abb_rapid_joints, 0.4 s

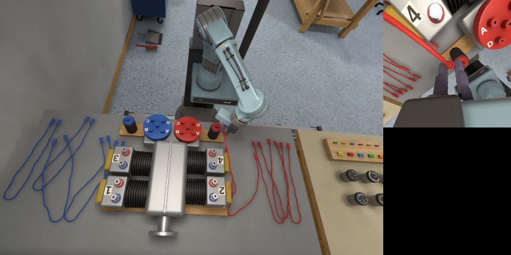R joints 31 29 57 93 -66 89 35, 559 24 223, 7 -22 -97, -46 -87 16, 12. Torso joints 484. Base. Camera 901 -174 883, -47 7 -88, -4 99 10
MoveAbsJ [30.8,29.4,56.9,93.0,-65.6,89.4,35.4], vmax, fine, tool0;
g_MoveTo 12.2;
Set_torso [484.0];
Set_base [0.0,0.0,0.0];

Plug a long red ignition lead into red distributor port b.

MoveAbsJ [43.0,20.6,58.4,105.1,-67.9,70.1,50.9], vmax, fine, tool0;
g_MoveTo 0.0;
Set_base [0.1,0.3,0.0];
